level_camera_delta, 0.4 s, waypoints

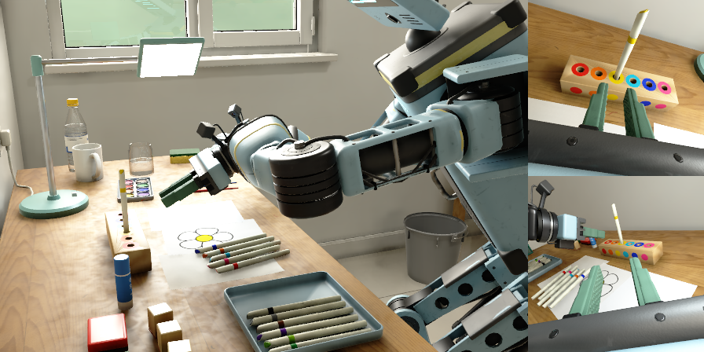R -121 333 1247, -49 6 -87, -87 1 49, 34. L -191 350 1009, -84 48 -24, -30 -5 95, 21. Base. Camera 461, 0 29 96, 100 1 0

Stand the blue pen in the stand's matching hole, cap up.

R500500500500500500500 L565531509526487435495 B500500500
